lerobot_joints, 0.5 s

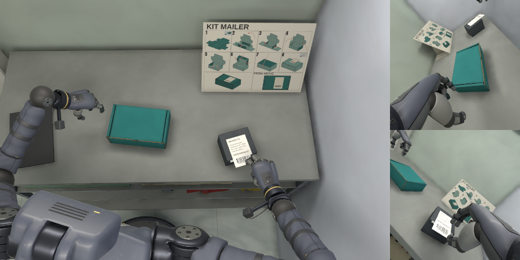R joints 34 112 -83 124 69 21 8, 371 -417 149, 39 15 -91, 84 34 42, 26, tips 15 26 124, 24 67 125, 6 67 125, -10 40 66, -21 39 59. L joints 33 35 -24 102 65 -83 -28, 527 179 130, 0 0 -100, -48 88 0, 37, tips 15 -11 124, 15 -82 126, 6 -44 75, -10 -41 66, -21 -39 60. Torso joints 774. Base. Camera 40 -238 1314, 36 2 -93, 9 -100 1
{"right_j1.pos": 34.4, "right_j2.pos": 112.4, "right_j3.pos": -82.8, "right_j4.pos": 123.7, "right_j5.pos": 68.8, "right_j6.pos": 20.5, "right_j7.pos": 8.1, "right_grip.pos": 27, "right_thumb_x.pos": 15.0, "right_thumb_y.pos": 26.2, "right_thumb_z.pos": 124.2, "right_index_x.pos": 23.7, "right_index_y.pos": 66.9, "right_index_z.pos": 125.3, "right_middle_x.pos": 6.4, "right_middle_y.pos": 67.4, "right_middle_z.pos": 125.3, "right_ring_x.pos": -9.6, "right_ring_y.pos": 40.0, "right_ring_z.pos": 65.5, "right_little_x.pos": -21.5, "right_little_y.pos": 39.4, "right_little_z.pos": 59.4, "left_j1.pos": 32.7, "left_j2.pos": 34.9, "left_j3.pos": -24.1, "left_j4.pos": 102.1, "left_j5.pos": 65.4, "left_j6.pos": -83.1, "left_j7.pos": -28.2, "left_grip.pos": 38, "left_thumb_x.pos": 15.3, "left_thumb_y.pos": -11.0, "left_thumb_z.pos": 124.1, "left_index_x.pos": 15.4, "left_index_y.pos": -82.3, "left_index_z.pos": 125.5, "left_middle_x.pos": 6.5, "left_middle_y.pos": -43.7, "left_middle_z.pos": 74.6, "left_ring_x.pos": -9.7, "left_ring_y.pos": -40.6, "left_ring_z.pos": 66.0, "left_little_x.pos": -21.4, "left_little_y.pos": -39.2, "left_little_z.pos": 59.6, "t1.pos": 774.4, "forward.pos": 0.0, "left.pos": 0.0, "turn_left.pos": 0.0}

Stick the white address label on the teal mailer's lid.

{"right_j1.pos": 34.4, "right_j2.pos": 93.1, "right_j3.pos": -102.0, "right_j4.pos": 105.3, "right_j5.pos": 70.5, "right_j6.pos": 61.1, "right_j7.pos": -3.3, "right_grip.pos": 27, "right_thumb_x.pos": 15.1, "right_thumb_y.pos": 26.1, "right_thumb_z.pos": 124.2, "right_index_x.pos": 23.7, "right_index_y.pos": 67.0, "right_index_z.pos": 125.3, "right_middle_x.pos": 5.7, "right_middle_y.pos": 67.7, "right_middle_z.pos": 125.3, "right_ring_x.pos": -9.6, "right_ring_y.pos": 40.0, "right_ring_z.pos": 65.6, "right_little_x.pos": -21.3, "right_little_y.pos": 39.4, "right_little_z.pos": 59.5, "left_j1.pos": 32.6, "left_j2.pos": 35.0, "left_j3.pos": -24.0, "left_j4.pos": 102.1, "left_j5.pos": 65.5, "left_j6.pos": -83.1, "left_j7.pos": -28.3, "left_grip.pos": 39, "left_thumb_x.pos": 15.1, "left_thumb_y.pos": -10.3, "left_thumb_z.pos": 124.3, "left_index_x.pos": 15.5, "left_index_y.pos": -82.5, "left_index_z.pos": 125.5, "left_middle_x.pos": 6.5, "left_middle_y.pos": -43.7, "left_middle_z.pos": 74.7, "left_ring_x.pos": -9.8, "left_ring_y.pos": -40.8, "left_ring_z.pos": 66.2, "left_little_x.pos": -21.1, "left_little_y.pos": -38.5, "left_little_z.pos": 59.6, "t1.pos": 774.4, "forward.pos": 0.0, "left.pos": 0.0, "turn_left.pos": 0.0}
